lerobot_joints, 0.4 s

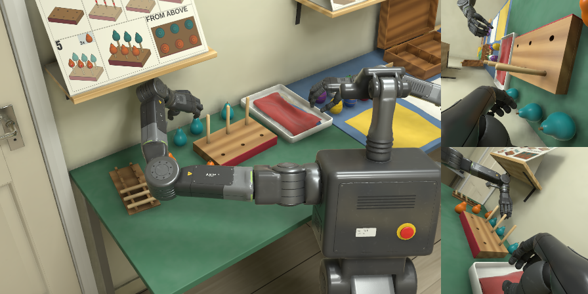R joints 112 34 -86 96 130 -36 -38, 542 55 128, 6 49 -87, 10 86 50, 26, tips 15 26 125, 21 67 126, 4 68 125, -12 68 122, -27 69 109. L joints 79 87 -44 83 -59 75 85, 527 514 107, 55 11 -83, -18 98 0, 66, tips 15 -6 124, 21 -87 125, 4 -87 125, -12 -88 122, -28 -90 109. Torso joints 109. Base. Camera -870 431 1083, 78 -2 -62, -3 -100 0
{"right_j1.pos": 111.8, "right_j2.pos": 34.1, "right_j3.pos": -86.3, "right_j4.pos": 95.6, "right_j5.pos": 129.6, "right_j6.pos": -35.8, "right_j7.pos": -38.1, "right_grip.pos": 28, "right_thumb_x.pos": 15.1, "right_thumb_y.pos": 26.0, "right_thumb_z.pos": 124.8, "right_index_x.pos": 20.9, "right_index_y.pos": 67.4, "right_index_z.pos": 125.6, "right_middle_x.pos": 4.0, "right_middle_y.pos": 67.6, "right_middle_z.pos": 125.5, "right_ring_x.pos": -12.5, "right_ring_y.pos": 68.2, "right_ring_z.pos": 121.9, "right_little_x.pos": -27.4, "right_little_y.pos": 69.4, "right_little_z.pos": 109.0, "left_j1.pos": 79.3, "left_j2.pos": 86.9, "left_j3.pos": -43.8, "left_j4.pos": 82.7, "left_j5.pos": -58.8, "left_j6.pos": 74.7, "left_j7.pos": 84.5, "left_grip.pos": 69, "left_thumb_x.pos": 15.1, "left_thumb_y.pos": -6.5, "left_thumb_z.pos": 124.4, "left_index_x.pos": 20.6, "left_index_y.pos": -87.3, "left_index_z.pos": 125.4, "left_middle_x.pos": 4.4, "left_middle_y.pos": -87.3, "left_middle_z.pos": 125.1, "left_ring_x.pos": -12.3, "left_ring_y.pos": -88.2, "left_ring_z.pos": 121.7, "left_little_x.pos": -27.7, "left_little_y.pos": -89.8, "left_little_z.pos": 109.0, "t1.pos": 109.1, "forward.pos": 0.0, "left.pos": 0.0, "turn_left.pos": 0.0}

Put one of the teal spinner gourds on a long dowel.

{"right_j1.pos": 111.7, "right_j2.pos": 34.1, "right_j3.pos": -86.3, "right_j4.pos": 95.6, "right_j5.pos": 129.6, "right_j6.pos": -35.9, "right_j7.pos": -38.2, "right_grip.pos": 28, "right_thumb_x.pos": 15.1, "right_thumb_y.pos": 26.0, "right_thumb_z.pos": 124.8, "right_index_x.pos": 20.9, "right_index_y.pos": 68.1, "right_index_z.pos": 125.5, "right_middle_x.pos": 4.3, "right_middle_y.pos": 67.1, "right_middle_z.pos": 125.3, "right_ring_x.pos": -12.3, "right_ring_y.pos": 67.7, "right_ring_z.pos": 121.7, "right_little_x.pos": -27.5, "right_little_y.pos": 69.5, "right_little_z.pos": 108.9, "left_j1.pos": 80.3, "left_j2.pos": 84.8, "left_j3.pos": -43.4, "left_j4.pos": 83.1, "left_j5.pos": -61.6, "left_j6.pos": 75.5, "left_j7.pos": 87.8, "left_grip.pos": 69, "left_thumb_x.pos": 14.7, "left_thumb_y.pos": -6.3, "left_thumb_z.pos": 124.4, "left_index_x.pos": 20.7, "left_index_y.pos": -87.0, "left_index_z.pos": 125.3, "left_middle_x.pos": 4.3, "left_middle_y.pos": -87.6, "left_middle_z.pos": 125.0, "left_ring_x.pos": -12.3, "left_ring_y.pos": -88.0, "left_ring_z.pos": 121.7, "left_little_x.pos": -27.7, "left_little_y.pos": -89.8, "left_little_z.pos": 109.1, "t1.pos": 109.1, "forward.pos": 0.0, "left.pos": 0.0, "turn_left.pos": 0.0}
